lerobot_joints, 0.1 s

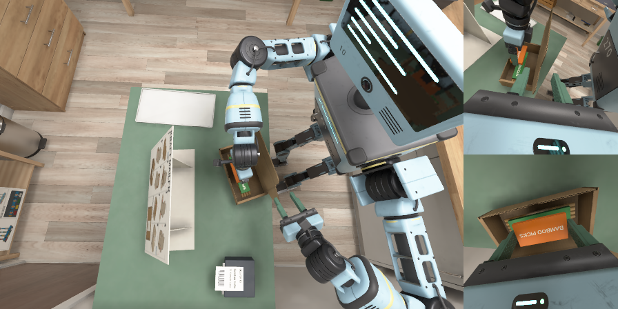R joints 130 2 -106 85 -74 77 75, 472 53 950, 0 -1 -100, 7 -100 1, 98. L joints 127 84 -90 129 -41 56 -49, 373 210 1091, 6 -84 -55, -100 -8 2, 44. Torso joints 415. Base. Camera 586 209 1770, -12 -26 -96, -97 25 5
{"right_j1.pos": 130.0, "right_j2.pos": 2.3, "right_j3.pos": -105.7, "right_j4.pos": 85.2, "right_j5.pos": -74.3, "right_j6.pos": 76.8, "right_j7.pos": 75.3, "right_grip.pos": 89, "left_j1.pos": 126.6, "left_j2.pos": 83.7, "left_j3.pos": -89.9, "left_j4.pos": 128.6, "left_j5.pos": -41.3, "left_j6.pos": 56.1, "left_j7.pos": -49.4, "left_grip.pos": 40, "t1.pos": 415.0, "forward.pos": 0.0, "left.pos": 0.0, "turn_left.pos": 0.0}

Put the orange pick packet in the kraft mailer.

{"right_j1.pos": 130.1, "right_j2.pos": 1.9, "right_j3.pos": -105.6, "right_j4.pos": 85.5, "right_j5.pos": -74.6, "right_j6.pos": 76.5, "right_j7.pos": 75.9, "right_grip.pos": 87, "left_j1.pos": 126.6, "left_j2.pos": 83.7, "left_j3.pos": -90.0, "left_j4.pos": 128.6, "left_j5.pos": -41.3, "left_j6.pos": 56.1, "left_j7.pos": -49.4, "left_grip.pos": 40, "t1.pos": 415.1, "forward.pos": 0.0, "left.pos": 0.1, "turn_left.pos": 0.0}
